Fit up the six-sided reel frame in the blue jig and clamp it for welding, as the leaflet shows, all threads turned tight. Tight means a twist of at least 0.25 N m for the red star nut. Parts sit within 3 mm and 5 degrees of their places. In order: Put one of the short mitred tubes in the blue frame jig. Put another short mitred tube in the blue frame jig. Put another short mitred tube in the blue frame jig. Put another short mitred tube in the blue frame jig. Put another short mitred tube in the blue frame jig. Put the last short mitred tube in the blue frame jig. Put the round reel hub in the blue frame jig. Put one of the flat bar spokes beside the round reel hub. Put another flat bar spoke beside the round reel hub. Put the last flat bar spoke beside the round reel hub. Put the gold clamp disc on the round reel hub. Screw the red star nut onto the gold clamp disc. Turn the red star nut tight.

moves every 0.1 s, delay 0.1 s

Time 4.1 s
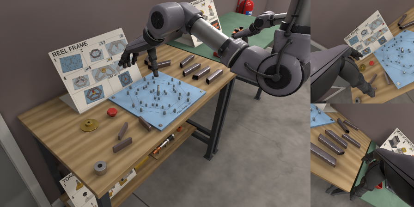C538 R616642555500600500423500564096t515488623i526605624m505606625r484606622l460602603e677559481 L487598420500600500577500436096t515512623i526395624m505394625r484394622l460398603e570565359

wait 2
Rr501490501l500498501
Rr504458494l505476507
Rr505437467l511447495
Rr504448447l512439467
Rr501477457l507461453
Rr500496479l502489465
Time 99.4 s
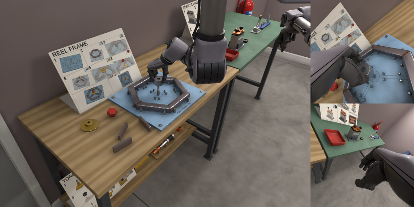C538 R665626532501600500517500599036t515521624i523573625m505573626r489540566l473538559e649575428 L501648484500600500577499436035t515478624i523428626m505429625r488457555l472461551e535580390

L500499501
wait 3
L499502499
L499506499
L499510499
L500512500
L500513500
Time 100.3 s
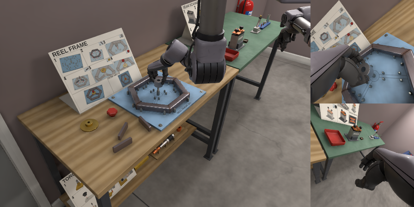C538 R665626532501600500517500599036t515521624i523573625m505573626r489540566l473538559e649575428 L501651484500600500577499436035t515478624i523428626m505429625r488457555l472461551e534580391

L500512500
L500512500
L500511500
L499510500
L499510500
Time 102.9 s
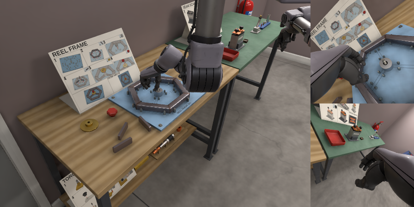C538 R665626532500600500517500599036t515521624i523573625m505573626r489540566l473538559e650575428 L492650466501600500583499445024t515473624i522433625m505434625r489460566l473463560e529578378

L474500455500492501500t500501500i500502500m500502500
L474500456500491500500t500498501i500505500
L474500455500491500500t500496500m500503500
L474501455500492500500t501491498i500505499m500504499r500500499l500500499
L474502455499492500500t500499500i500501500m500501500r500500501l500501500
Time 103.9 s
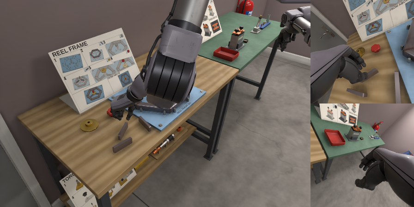C538 R665626532500600500517500599036t515521624i523573625m505573626r489540566l473538559e649575428 L465656418500600500596500472017t515469624i522437625m505437626r489460566l473463560e505561346

L498517495500499500500
L499508498
L500502500
hold
hold
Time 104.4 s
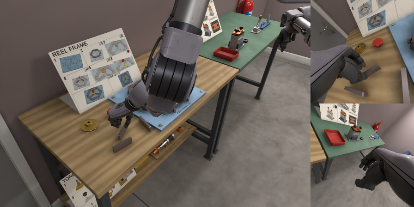C538 R665626532501600500517500599036t515521624i523573625m505573626r489540566l473538559e649575428 L464662416500600500596500474018t515469624i522436625m505437626r489460567l473463560e506563348

hold
L500504501
L501509502
L501511501
L500510500t500498500m500503499
L500508500t500495500i500504500m500506499
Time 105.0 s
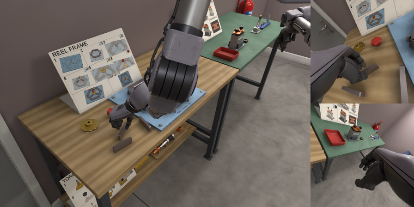C538 R665626532501600500517500599036t515521624i523573625m505573626r489540566l473538559e649575428 L465665417500600500596500474018t515469624i522436625m505437626r489460567l473463560e507564350

L500506500t500495500
L500503500t500495500i500504500m500504500
Lt500495500i500504500m500498500
L500501500t500501500i500504500
Lt500501500i500504500
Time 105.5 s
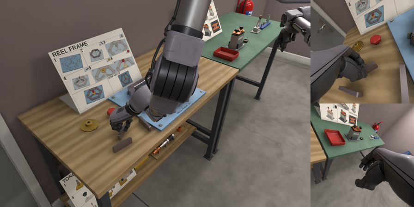C538 R665626532501600500517500599036t515521624i523573625m505573626r489540566l473538559e649575428 L464667417500600500596500474008t515464625i522440625m505441625r489460567l473463560e508566352

Lt502486495i500505498m500507498r500500498l500499499
Lt504471488i499511495m500514494r500500497l500500497
Lt505462480i499517492m500518491r500500497
L500500500t505465481r500500497l500500497
L500498500r500500497l500500498
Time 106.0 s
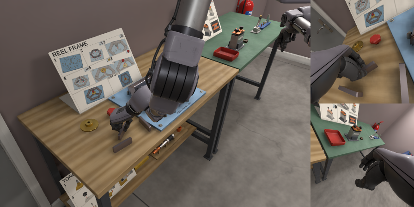C538 R665626532501600500517500599036t515521624i523573625m505573626r489540566l473538559e649575428 L464668417500600500596500474004t515461624i521442625m505442625r489460564l473463557e508566352

L500487500t505467482i499518492r500500497l500500498
L501475501r500500497l500500498
L504463506500502500500
L510457514500506500500r500499497l500499498
L519464526500510500500
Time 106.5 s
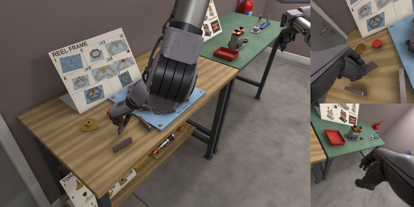C538 R665626532501600500517500599036t515521624i523573625m505573626r489540566l473538559e649575428 L465658418500600500596500473004t514460624i521442625m505442625r489460559l473463554e506562347

L527478536500514500500
L532489543500516500500r500499498l500499498
L533495545500517500500
L533498544500516500500
L533499544500516500500
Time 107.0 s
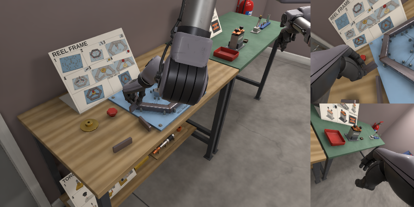C538 R665626532501600500517500599036t515521624i523573625m505573626r489540566l473538559e649575428 L479646437500600500586500449004t514460624i521442625m505442625r488458556l473461552e514566351

L533500545500517499500
L532500544500517499500
L532499543501517500500m500518491r500499500l500499500
L532499543501517500500
L532500543500517500500
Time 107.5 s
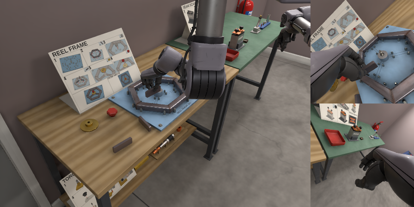C538 R665626532501600500517500599036t515521624i523573625m505573626r489540566l473538559e649575428 L497646462500600499565500424004t514460624i521442625m505442625r488458556l472461551e529576367

L532501544500517500500
L530505541500515499500
L527510536500513499500
L520516526501510500500
L511520515501506500500
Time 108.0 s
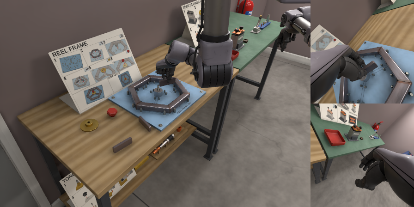C538 R665626532501600500517500599036t515521624i523573625m505573626r489540566l473538559e649575428 L512649484500600499542499409004t514460624i521442625m505442625r488457556l472460551e538579387

L505515506
L501505502500501500500
hold
L499500500
L499500500
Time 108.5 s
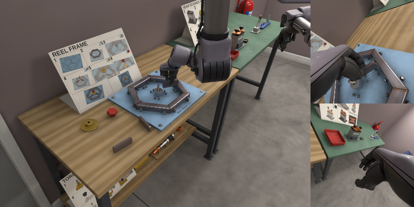C538 R665626532501600500517500599036t515521624i523573625m505573626r489540566l473538559e649575428 L517655490499600499534500406004t514460624i521442625m505442625r488457556l472460551e539579392

Lt506468483m500518490
L500500499501500500500
L500502498503499501500
L501504497505499502500
L502507497503500502500
